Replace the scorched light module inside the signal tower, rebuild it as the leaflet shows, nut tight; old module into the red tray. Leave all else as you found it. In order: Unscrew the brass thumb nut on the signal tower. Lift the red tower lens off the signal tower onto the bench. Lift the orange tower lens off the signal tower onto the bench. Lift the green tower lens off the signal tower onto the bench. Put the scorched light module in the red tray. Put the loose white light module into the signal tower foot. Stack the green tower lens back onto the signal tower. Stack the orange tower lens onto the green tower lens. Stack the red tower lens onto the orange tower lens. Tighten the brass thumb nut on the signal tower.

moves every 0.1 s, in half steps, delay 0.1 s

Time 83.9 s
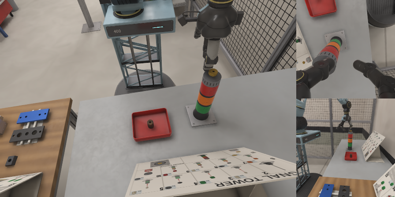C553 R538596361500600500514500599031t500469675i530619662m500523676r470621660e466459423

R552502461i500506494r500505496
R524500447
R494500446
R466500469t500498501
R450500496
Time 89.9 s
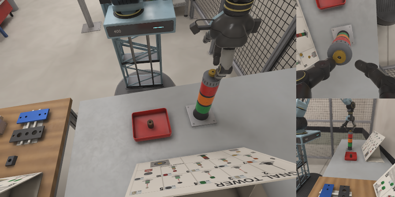C553 R542596350500600500513500599041t500465676i530625657m500530678r470625657e468464413

R461502547
R489500561t500507499
R519500551t500509498
R544500533t500510498
R559500499t500507498
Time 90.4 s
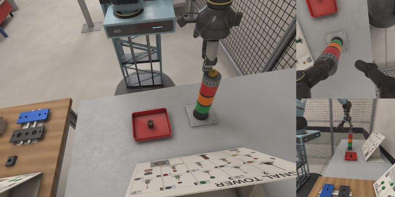C553 R537596361500600499514501599039t500468676i530625657m500530678r470625657e465460422

R561500473
R537500453t500498501
R511502443t500496501
R480500459t500496501
R456500483t500496501
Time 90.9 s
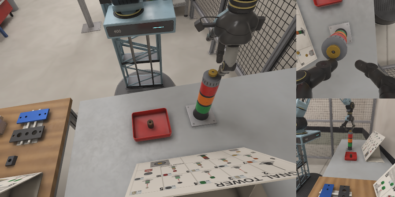C553 R546596352500600500513500599036t500471675i530625657m500530678r470625657e469464412

R446498510
R443500528
R463502547t500504499
R489502559t500507499
R519500551t500508499
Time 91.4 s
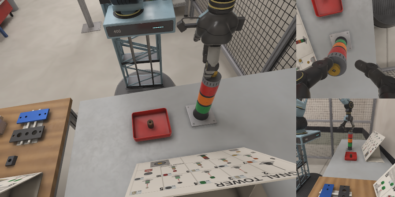C553 R535596356500600499514501599045t500461677i530625657m500530678r470625657e465461418

R544500533t500510498
R559502501t500507499
R563500473
R539500453
R511500443t500497501
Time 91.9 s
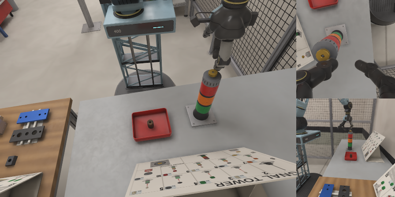C553 R546596358500600500513500599034t500472675i530625657m500530678r470625657e469462417

R477500448t500496501
R454500459
R457500475t500497500
hold
hold
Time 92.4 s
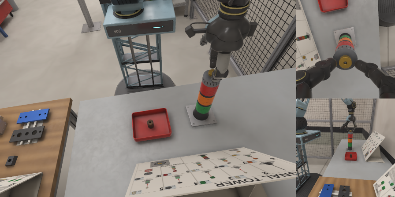C553 R539596347500600500513500599038t500469676i530625657m500530678r470625657e466465411

hold
hold
R482498528
R467498556
R473496571
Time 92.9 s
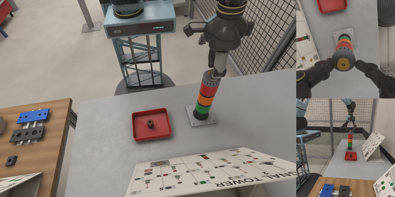C553 R538597350500600500513500599040t500467676i530625657m500530678r470625657e466464413

R498500564
R528502543t500505499
R548502519t500505499
R560502489t500504500
R558502466t500501500
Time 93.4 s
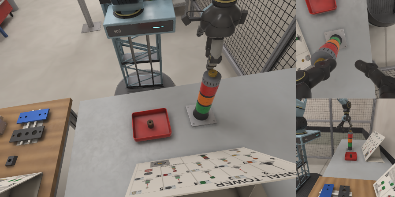C553 R541596361500600499514501599037t500469675i530625657m500530678r470625657e466460421

R532502448
R502500444t500497501
R471500463t500497501
R455500487
R463500488
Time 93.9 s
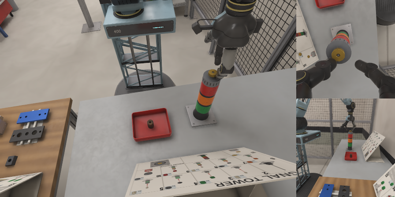C553 R544596351500600500513500599038t500468676i530625657m500530678r470625657e468465411

R477502480
R493502481
R499500492
hold
hold
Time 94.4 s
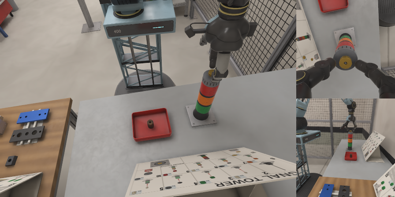C553 R539596348500600500513500599039t500467676i530625657m500530678r470625657e466465411

hold
R500502500t500504500m500497501
R498504500t500508500m500494501
R498506500t500511499m500491500
Rt500512500m500489500
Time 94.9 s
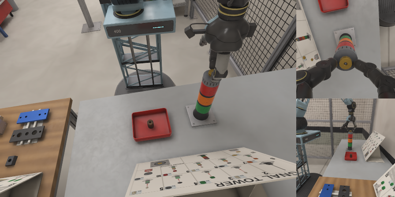C553 R539597347500600500513500599032t500472676i530625657m500526679r470625657e466465411

Rt500504499i500499500m500494498
Rt500511496i500497503m500482493r500497503
Rt500520491i500494505m500469485r500493506
Rt500524489i500492506m500464482r500491508
Rt500525489i500491508m500463482r500492507
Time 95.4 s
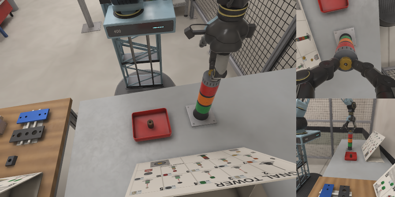C553 R539597347500600500513500599022t500477676i530621661m500522678r470621661e466465411

Ri500492506r500492506
Ri500496503r500492506
Ri500496503r500494504
Ri500496502r500495504
hold
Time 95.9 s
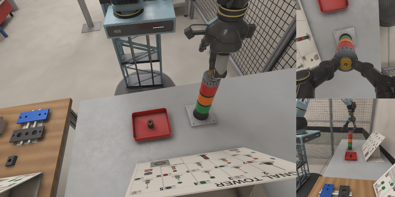C553 R539597347500600500513500599021t500477675i530610669m500521678r470609669e466465411

Ri500499500r500497502
Ri500495503
Ri500493504
hold
R500498502
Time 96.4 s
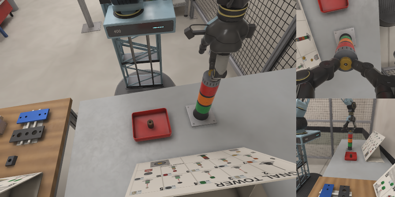C553 R539597347500600500513500599021t500477675i530602673m500521678r470606672e466465411

Ri500497501
hold
Ri500497501
Ri500497501
R500498502500508500500
R500498502500520500500
R500498502500534500500
R500498502500548500500
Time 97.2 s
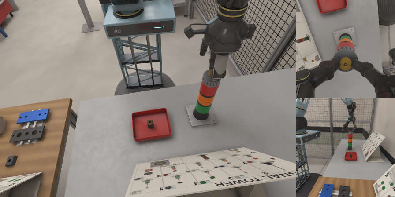C553 R539597347500600500522500598021t500477675i530595676m500521677r470606672e467465412

R500498502500562500500
R500498502500572500500
R500498502500574500500
R500498502500570500500
R500498502500564500500
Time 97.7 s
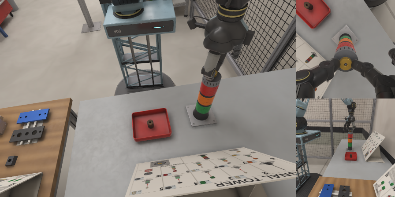C553 R539597347500600500566500575021t500477675i530595676m500521677r470606672e470463415

R500498502500564502500
R500498502500566502500
R500498502500566500500
R500498502500566500500
R500498502500566500500
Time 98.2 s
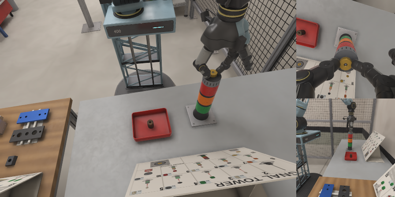C553 R539597347500600500596500527021t500477675i530595676m500521678r470606672e475462418

R502498500500566500500
R502498502500566500500
R502498502500566500500
R502498502500566500500
R502498502500568500500
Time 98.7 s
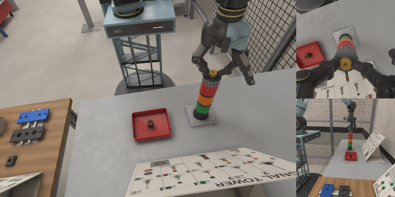C553 R539597347500600500595500470021t500477675i530595676m500521678r470606672e478462420

R500498500500568500500
R500498500500566502500
R500498500500566502500
R500498500500566500500
R500498500500566500500
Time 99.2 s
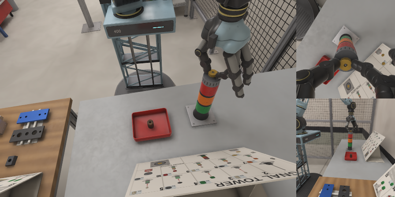C553 R539597348500600500558500419020t500477675i530595676m500521678r470606672e483461423

R498498500500560500500
R500498500500552500500
R500498500500536500500
R500498500500518500500
R500498500500506500500
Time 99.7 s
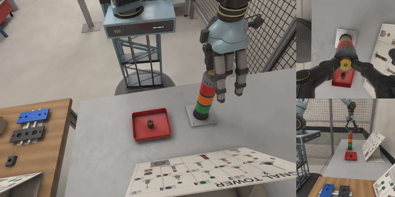C553 R539597348500600500520500402020t500477675i530595676m500521678r470606672e484461424

hold
R500500500500500500500
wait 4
R500498500t500512495m500481493
R500496500t500499500m500499500
Rm500501500
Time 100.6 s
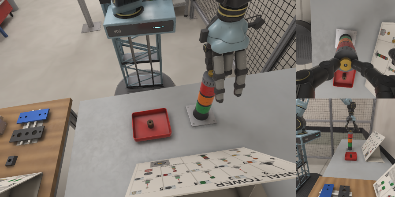C553 R539597347500600500519500402021t500477675i530595676m500521678r470606672e484461425

R500494500
R500478500t500500499
R504456501t500499500m500500499
R518428505t500495500i500502499m500504500r500501499
R537412508t500491500i500515492m500508500r500510493
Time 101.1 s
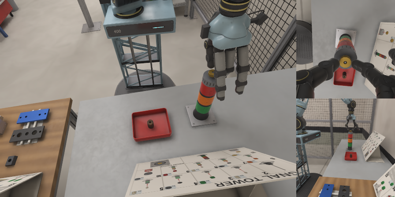C553 R540593347500600500518500402024t500475675i530595676m500522678r470606672e484460427

R561414511t500489500i500520489m500511500
R573430515t500488500i500520488m500512500r500511492
R565454512t500487500i500515489m500513500r500509493
R547470509t500487500i500510492m500513500r500508493
R523486506t500490500i500507494r500507494
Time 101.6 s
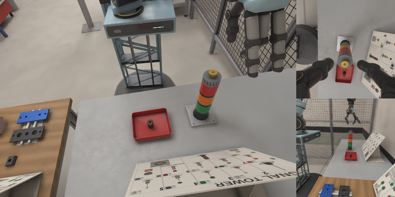C553 R554574350500600499518499402051t500462676i530617663m500536678r470618663e485458431

hold
hold
hold
hold
R500500500
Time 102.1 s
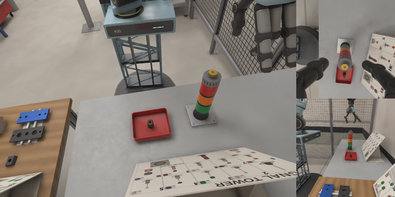C553 R557572351500600500518500402070t500452676i530624657m500545678r470625657e486459431

hold
hold
R500502500
hold
hold
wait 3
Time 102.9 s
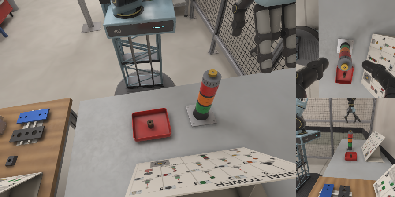C553 R557573351500600500518500402070t500452676i530624657m500545678r470625657e486459431

hold
hold
hold
hold
hold
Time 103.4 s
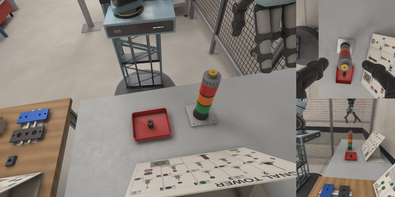C553 R557573351500600500518500402070t500452676i530624657m500545678r470625657e486459431

done
